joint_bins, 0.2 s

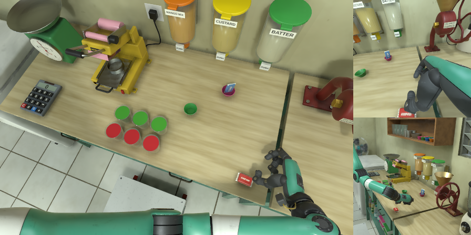R joints 71 31 61 50 -93 -37, 451 -471 77, 17 58 -79, 95 -31 -2, 28, tips 24 24 133, 25 92 135, 9 54 93. Camera 251 -293 827, 34 21 -92, 34 -94 -9

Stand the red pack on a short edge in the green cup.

137 142 103 123 116 90 62 128 128 128 128 128 128 128 128 128
